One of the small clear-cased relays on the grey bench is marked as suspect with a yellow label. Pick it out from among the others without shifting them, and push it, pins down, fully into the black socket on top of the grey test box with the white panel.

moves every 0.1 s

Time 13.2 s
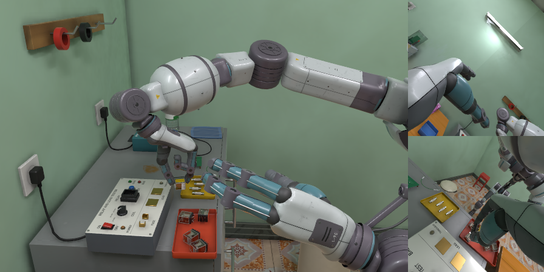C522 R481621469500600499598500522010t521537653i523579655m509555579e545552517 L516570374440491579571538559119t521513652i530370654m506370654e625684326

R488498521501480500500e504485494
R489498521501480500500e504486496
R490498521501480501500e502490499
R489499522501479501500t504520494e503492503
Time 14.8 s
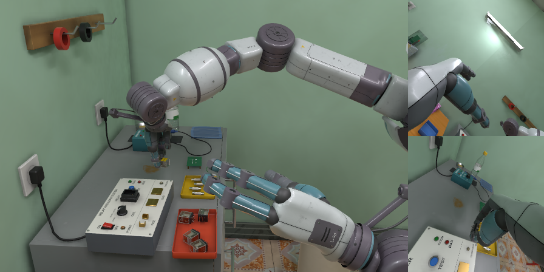C522 R464623503501600500519500598010t522537653i523579655m509555579e553542531 L516570374440491579571538559119t521513652i530370654m506370654e624684326

R492510516500480501500
R492512516500480501500
R493515514500479501500
R494519513500480500500e509511525
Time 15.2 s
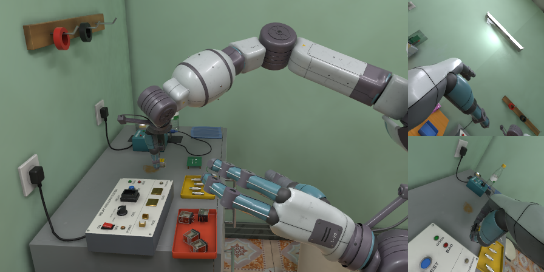C522 R461628509500600501490500600010t522537653i523579655m509555579e556542540 L516570374440491579571538559119t521513652i530370654m506370654e624684326

R495521511500480500500e508520528
R495524510499480500500e508523529
R495526510499481501500e509515524
R497528507500486501500e505513515
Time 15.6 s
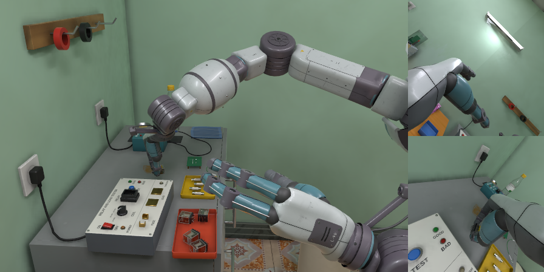C522 R458637514501600500463500593010t522537653i523579655m509555579e559550550 L516570374440491579571538559119t521513652i530370654m506370654e624684326

R499529503500491501500e502512509
R500525500
R500517500
R500511500
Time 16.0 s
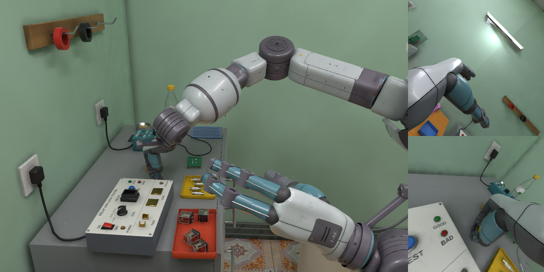C522 R458647515500600501456499590010t522537653i523579655m509555579e559554552 L516570374440491579571538559119t521513652i530370654m506370654e625684327

R500505500
R500503500
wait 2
R500501500
R500500500t503515496i502485496
Rt501505499i501495499
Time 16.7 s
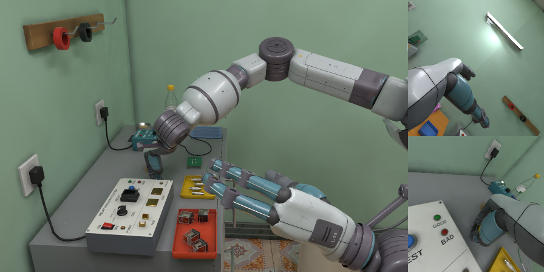C522 R458648515500600500456499590010t522537653i523580655m509555579e559555552 L516570374440491579571538559119t521513652i530370654m506370654e625684327

Rt500499500i500501500
hold
Rt500499500
Ri500501500
Rt500497500i499503500
Rt500493500i499507500m500499504
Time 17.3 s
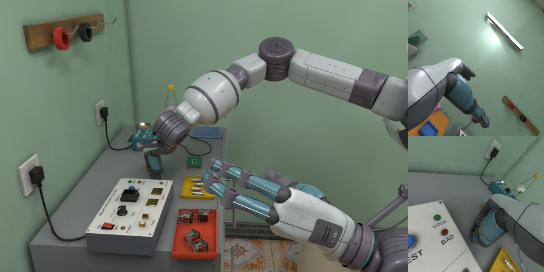C522 R458648515500600500456499590014t521534653i523583655m509555579e559555552 L516570374440491579571538559119t521513652i530370654m506370654e625684326

Rt500492500m500498508
Rt500495500m500499510
Rm500500508
Rm500501506
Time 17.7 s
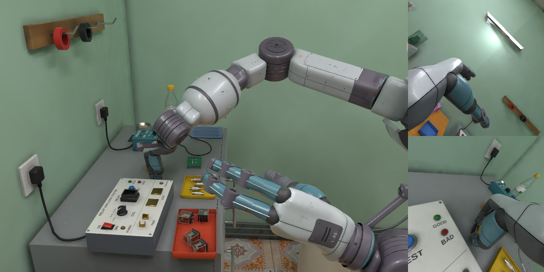C522 R458648515500600500456499590023t521527653i522589655m509554590e559555552 L516570374440491579571538559119t521513652i530370654m506370654e625684326

Rm500500503
R501500500499500502500m500500502
R502499501497500505500
R504499503495500509500
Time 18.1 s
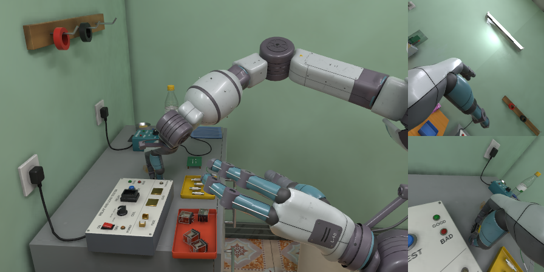C522 R458648515495600498456500590024t521527653i522589655m509554592e560555553 L516570374440491579571538559119t521513652i530370654m506370654e625684327

R506498505494500513500m500501501
R508499504493500516500
R509499504492500517500
R509501504491500517500
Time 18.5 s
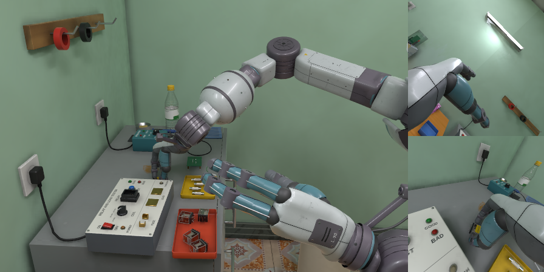C522 R460647516476597490456499590024t521527653i522589655m509555593e568556565 L516570374440491579571538559119t521513652i530370654m506370654e625684326

R508502505491500517500
R508503504491500517500
R508502504491500517500
R507503503491500517500e521515523
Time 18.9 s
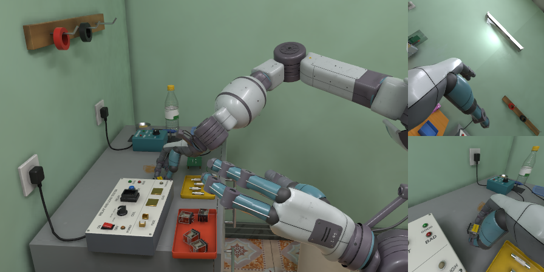C522 R463647517454586479457499590024t521527653i522589655m509555593e577561576 L516570374440491579571538559119t521513652i530370654m506370654e625684326

R507503503492500516500
R505503502494500512500
R503501502496500508500
hold
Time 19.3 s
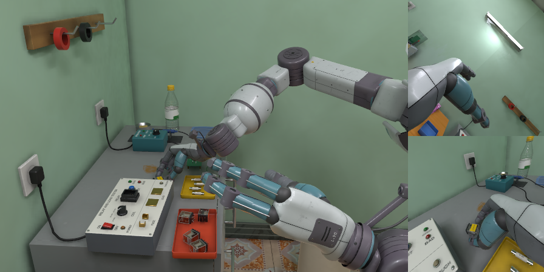C522 R464647517440575472457500590024t521527653i522589655m509555593e583567582 L516570374440491579571538559119t521513652i530370654m506370654e624684326

hold
hold
hold
R500503500500501500500
R500504500499502500500t500501500i500498500
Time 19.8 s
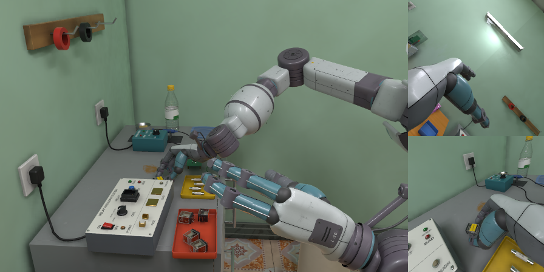C522 R464648517439574472457500590024t521527653i522589655m509555593e583567582 L516570374440491579571538559119t521513652i530370654m506370654e624684326

R499504500499502500500t500504500i500495500
hold
Rt500504500i501494500
Rt499504500i501494500
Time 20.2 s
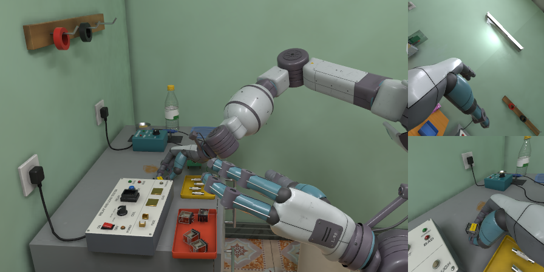C522 R464648517439574472459501591018t522530653i523583655m509555593e583568582 L516570374440491579571538559119t521513652i530370654m506370654e624684326

Rt499504500i501495500
Rt499504500i501495500
Rt499505500i501495500
Rt499501500i500499500
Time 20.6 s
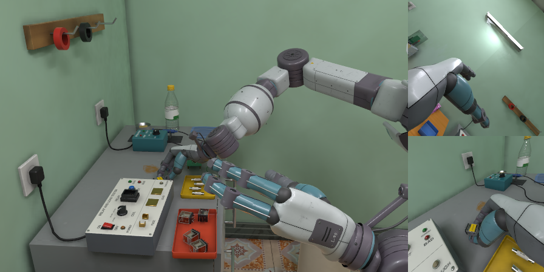C522 R464648517439574472459501591014t523533654i524578655m509555593e583568582 L516570374440491579571538559119t521513652i530370654m506370654e624684326

Rt499508498i500492498m500500498
Rt500516496i502485495m500499496
Rt500522494i503480493
Rm500500496
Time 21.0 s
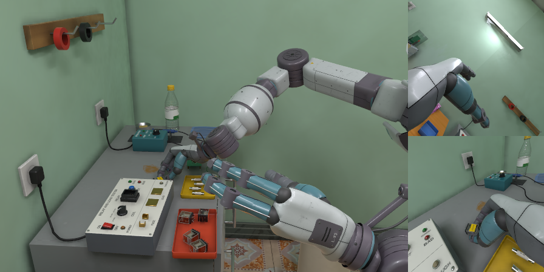C522 R464648517439574472459501591011t523534653i524576655m509554589e583568582 L516570374440491579571538559119t521513652i530370654m506370654e624684326

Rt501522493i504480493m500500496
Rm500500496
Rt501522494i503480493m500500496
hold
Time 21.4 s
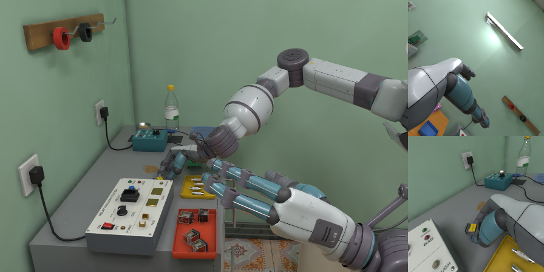C522 R464649517439574472459501591010t523535653i524577655m509554584e583568582 L516570374440491579571538559119t521513652i530370654m506370654e624684326

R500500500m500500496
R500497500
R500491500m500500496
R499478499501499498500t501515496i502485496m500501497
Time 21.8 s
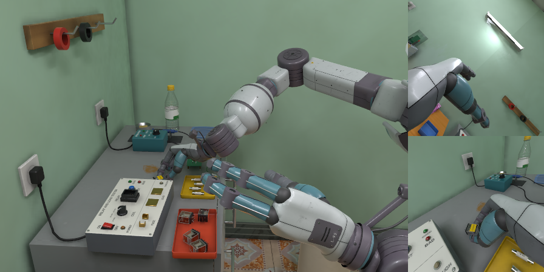C522 R464647517439574472459501591011t522535653i524577655m509554580e583567582 L516570374440491579571538559119t521513652i530370654m506370654e624684326

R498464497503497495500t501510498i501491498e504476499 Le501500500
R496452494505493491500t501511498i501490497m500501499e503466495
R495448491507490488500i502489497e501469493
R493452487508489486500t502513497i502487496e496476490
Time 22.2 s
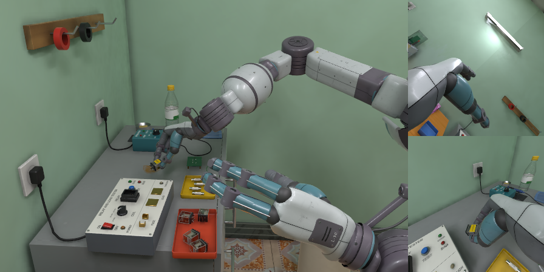C522 R463628515452583472449500586012t521534653i524577655m509556578e584556581 L516570374440490579571538559119t521513652i530370654m506370654e625684326

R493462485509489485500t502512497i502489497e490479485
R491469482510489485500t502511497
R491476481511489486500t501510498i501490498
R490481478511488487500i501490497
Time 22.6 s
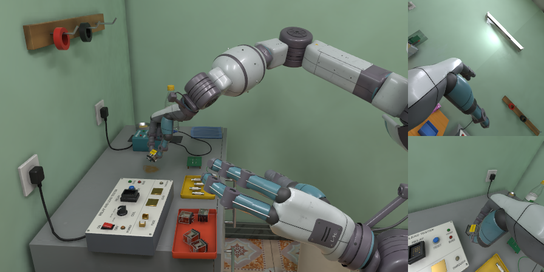C522 R461617508474594479437500577012t522534653i523577655m509556578e579548573 L516570374440491579571538559119t521513652i530370654m506370654e624684327

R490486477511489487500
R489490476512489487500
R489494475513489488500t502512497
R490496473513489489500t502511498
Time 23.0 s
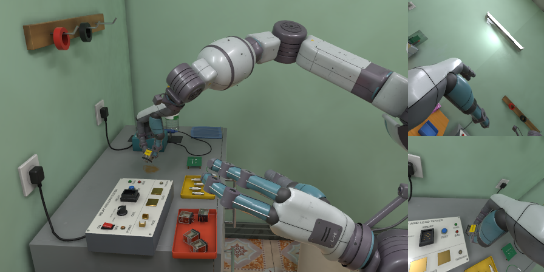C522 R457613499494600493425500566012t522534653i523577655m509556578e569541560 L516570374440491579571538559119t521513652i530370654m506370654e624684327

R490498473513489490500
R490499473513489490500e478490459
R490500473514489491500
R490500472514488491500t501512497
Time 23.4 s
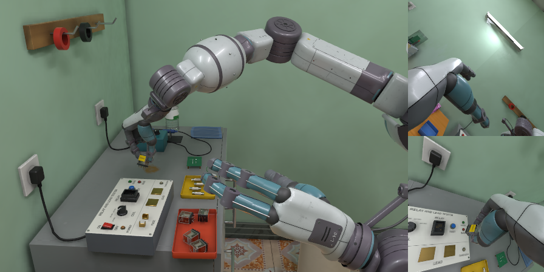C522 R454613488507599512415500553012t522534654i523577655m509556578e560538543 L516570374440491579571538559119t521513652i530370654m506370654e624684327

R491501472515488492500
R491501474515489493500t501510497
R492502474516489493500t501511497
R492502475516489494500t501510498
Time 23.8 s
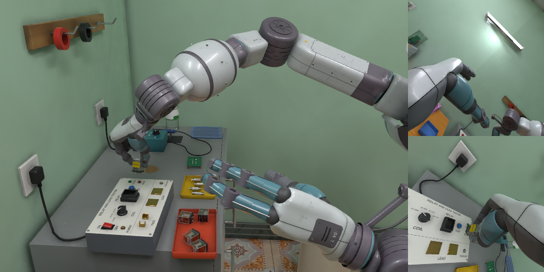C522 R450613479515593535408500539012t522534653i523577655m509556578e553537526 L516570374440491579571538559119t521513652i530370654m506370654e624684326

R493503476516489494500t501512497i502488496e487506463
R494503478516489495500t501510498i501490497e487516472
R495505480516489495500t501511497i501490497e487523478
R495506482516489496500e490517478
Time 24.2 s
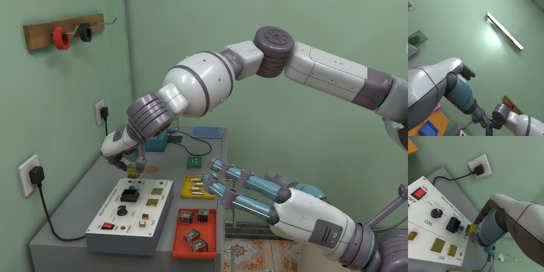C522 R448614471514581556403500524012t522534653i523577655m509556578e547543513 L516570374440491579571538559119t521513652i530370654m506370654e624684326

R496507484516489497500t501510498i501491498
R498509486516489498500
R499512490513491498500e495508484
R499512495508495499500e496513495
